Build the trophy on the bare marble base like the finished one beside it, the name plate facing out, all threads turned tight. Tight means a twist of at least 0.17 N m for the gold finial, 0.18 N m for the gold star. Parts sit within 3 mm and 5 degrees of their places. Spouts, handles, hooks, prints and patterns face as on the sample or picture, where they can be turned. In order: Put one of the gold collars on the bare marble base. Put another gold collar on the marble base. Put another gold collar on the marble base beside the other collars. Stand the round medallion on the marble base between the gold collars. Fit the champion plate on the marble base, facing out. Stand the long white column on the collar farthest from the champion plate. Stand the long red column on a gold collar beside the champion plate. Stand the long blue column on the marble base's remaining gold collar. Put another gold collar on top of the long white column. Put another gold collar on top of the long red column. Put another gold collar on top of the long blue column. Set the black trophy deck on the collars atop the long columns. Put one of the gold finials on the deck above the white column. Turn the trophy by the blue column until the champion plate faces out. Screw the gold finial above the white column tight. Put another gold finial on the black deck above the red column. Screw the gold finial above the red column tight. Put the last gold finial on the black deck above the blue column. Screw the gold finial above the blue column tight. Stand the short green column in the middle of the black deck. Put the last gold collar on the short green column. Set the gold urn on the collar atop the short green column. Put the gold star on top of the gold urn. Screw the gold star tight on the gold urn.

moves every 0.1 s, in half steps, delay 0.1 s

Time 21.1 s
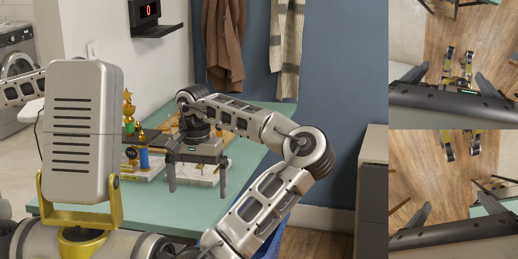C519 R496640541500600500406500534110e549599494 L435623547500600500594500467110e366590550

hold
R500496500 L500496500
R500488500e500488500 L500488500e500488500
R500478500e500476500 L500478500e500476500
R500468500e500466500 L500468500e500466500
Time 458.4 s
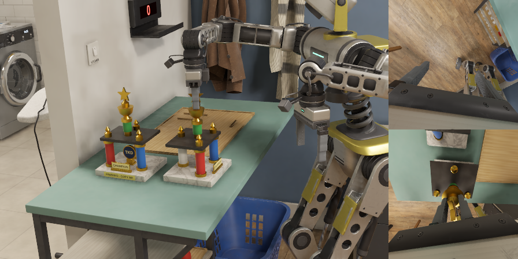C519 R496636692501600500515500599025e520587759 L570641596500600500473500596110e636596571

R494500501500518502500
hold
R500500500
hold
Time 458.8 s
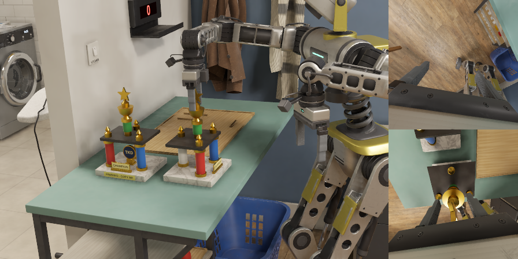C519 R495636692500600500526500596062e520587760 L570641596500600500473500596110e636596571

hold
hold
R500500500500456500500
R500500502500412498500
R498500502500396498500
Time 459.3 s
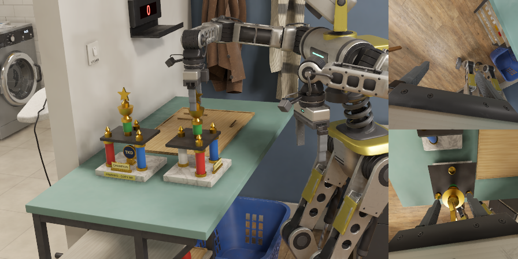C519 R495636692500600500514500599062e520587759 L570641596500600500473500596110e636596571

R498500500500394500500
R500500500500394500500
R502500500500394500500
R500500500500394500500
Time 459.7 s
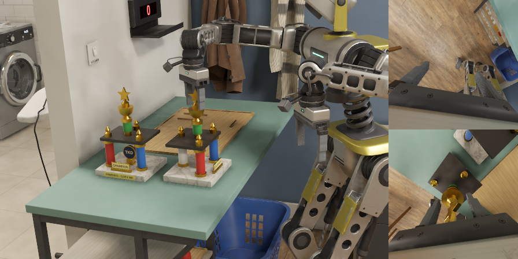C519 R495636692501600500440500580062e520589759 L570641596500600500473500596110e636596571

R500502500500392500500
R500500500500392500500
R502500500500394500500e500498502
R502500500500394498500
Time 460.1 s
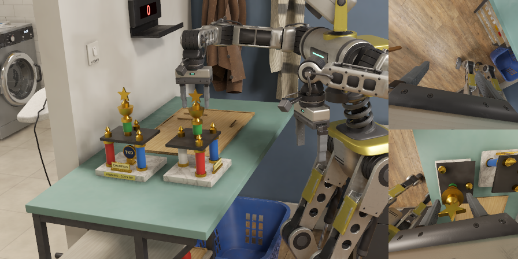C519 R495636692500600501401500512062e519590759 L570641596500600500473500596110e636596571

R500500500500394498500
R500500500498394498500
R500500500498394500500
R500500500500394500500
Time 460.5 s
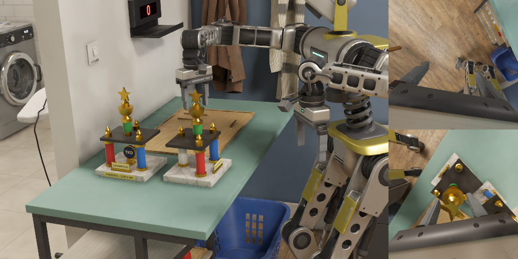C519 R495636692501600500422501438062e519591759 L570641596500600500473500596110e637596571

R500500500500400500500
R500500498500438500500
R500500500500478500500
hold
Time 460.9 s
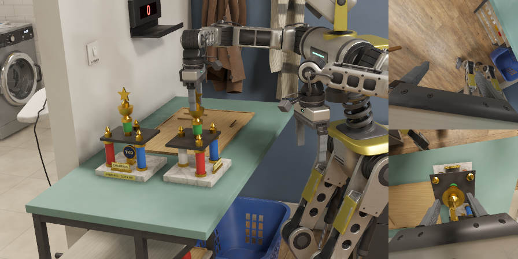C519 R495636692500600500476500403062e519591759 L570641596500600500473500596110e637596571

R500500500500500500460
R500500500500500500460
R500500500500500500460
R500500500500500500467
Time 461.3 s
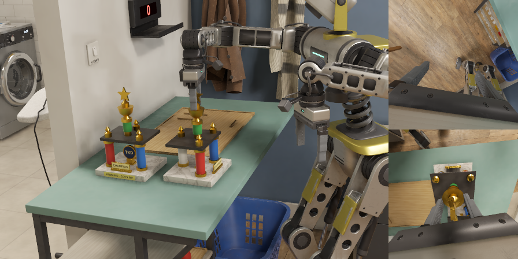C519 R495636692500600500478500402033e519591759 L570641596500600500473500596110e637596571

hold
hold
R500500500500506500500
R500500500500540500500
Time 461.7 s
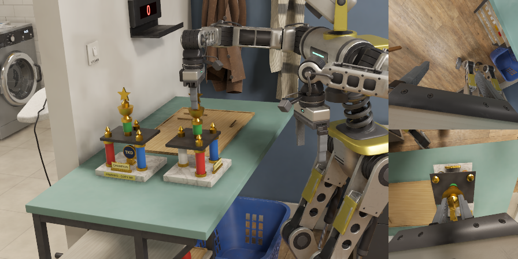C519 R495636692500600500478500402025e519591759 L570641596500600500473500596110e637596571

R500500500500574500500
R500500500500590500500
R500500500500592500500
R500500500502594500500e502488500
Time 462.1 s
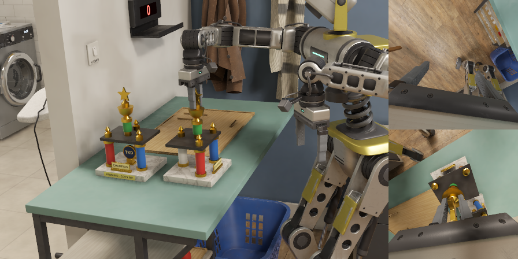C519 R495636692500600500437500422025e519591759 L570641596500600500473500596110e637596571

R500500500502594500500
R498500500500594500500
R498500500500594500500
R498500500500594500500
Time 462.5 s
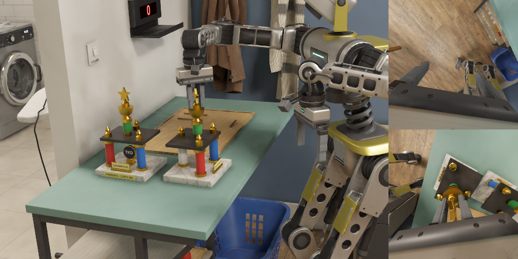C519 R495636692501600500402501481025e520590759 L570641596500600500473500596110e636597571

R498500498500592500500
R498500498500584500500
R498500498500572502500
R498500500502552502500
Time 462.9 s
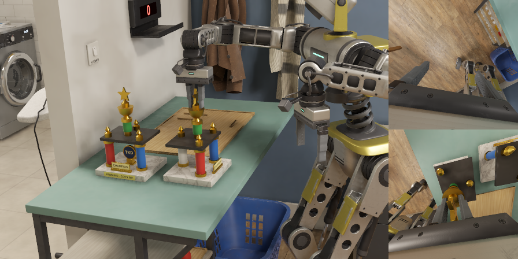C519 R495636692501600500411501545025e520589759 L570641596500600500473500596110e636597571

R498500502502534500537
R498500500500518500500
hold
R500500500
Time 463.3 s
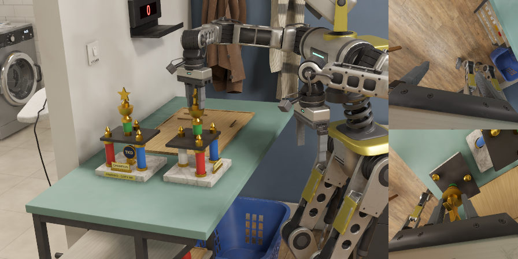C519 R495636692500600500426500568054e520589759 L570641596500600500473500596110e636597571

hold
hold
R500472500
R500442500
R500420500
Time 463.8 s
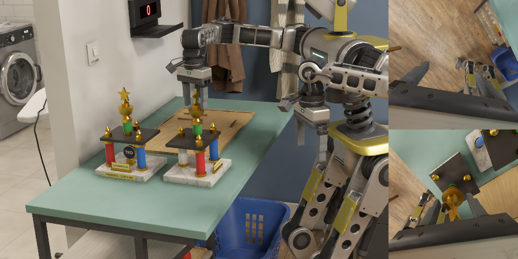C519 R495634692500600500427500568062e520588759 L570641596500600500473500596110e636597571

R503414503
R516428523500496500500e510460516
R531452546500494500500e515462548
R541480564500494500500e518478570
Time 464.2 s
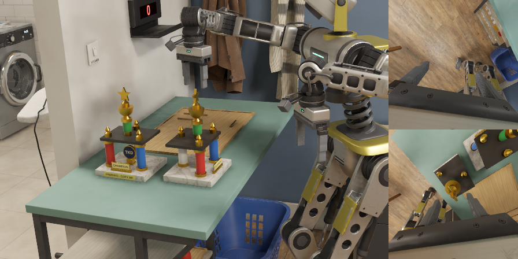C519 R496617694500600500426500567062e521580759 L570641596500600500473500596110e636596571

R547500571500492498500e520498579
R548508575500492498500
R550508575502492500500
R550506575502492500500
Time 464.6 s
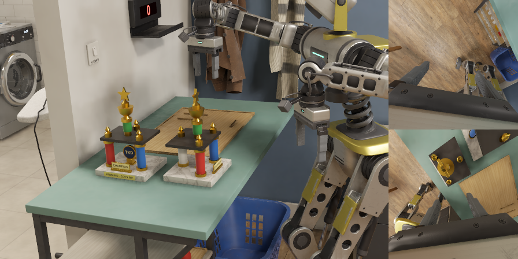C519 R506616709500600500422500563062e526578776 L570641596500600500473500596110e637596571

R550506573500492498500
R544506568500492498500
R541506560502492500500
R531504544502494500500
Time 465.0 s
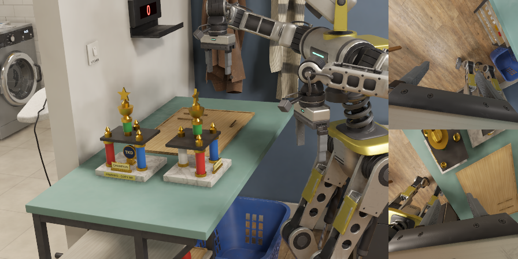C519 R517617725500600500419500558062e533581792 L570641596500600500473500596110e637596571

R519502528
R509502514500498498500
hold
hold
